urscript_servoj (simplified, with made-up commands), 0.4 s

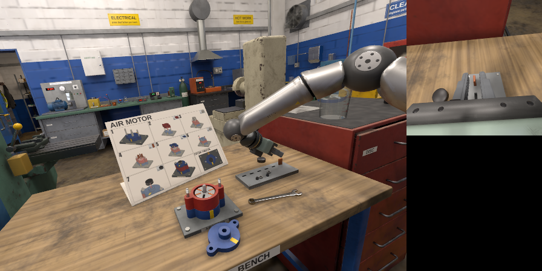R joints 67 53 29 75 116 -101 141, 268 -524 69, -80 -18 -58, -22 98 0, 20. Torso joints 464. Base. Camera 623 102 377, -11 -95 -29, -98 15 -11
servoj([1.1711, 0.9262, 0.5142, 1.3103, 2.0222, -1.7569, 2.4637])
rq_move(209)
set_torso([0.464])
set_base([0.000, 0.000, 0.0000])

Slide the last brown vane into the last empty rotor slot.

servoj([1.1890, 0.9419, 0.5002, 1.3404, 2.0120, -1.7154, 2.4847])
